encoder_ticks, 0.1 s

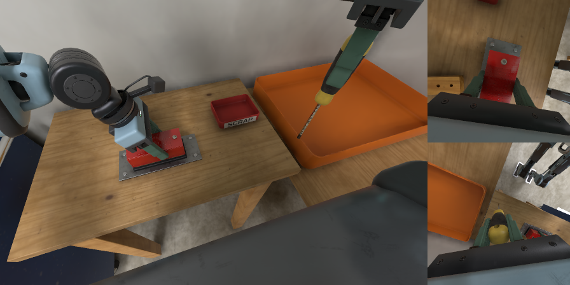R joints 148 57 -78 120 124 -113 -145, 361 -263 260, -2 -1 -100, -59 81 0, 31. L joints 138 27 -110 107 108 -56 -17, 475 30 50, 0 -33 -94, -100 -1 0, 58. Torso joints 367. Base. Camera 198 -22 399, 56 -17 -81, -30 -96 0
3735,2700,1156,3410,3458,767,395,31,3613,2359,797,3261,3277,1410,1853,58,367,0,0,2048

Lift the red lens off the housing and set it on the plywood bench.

3735,2699,1156,3409,3459,767,395,0,3614,2360,799,3260,3279,1408,1852,54,367,0,0,2048
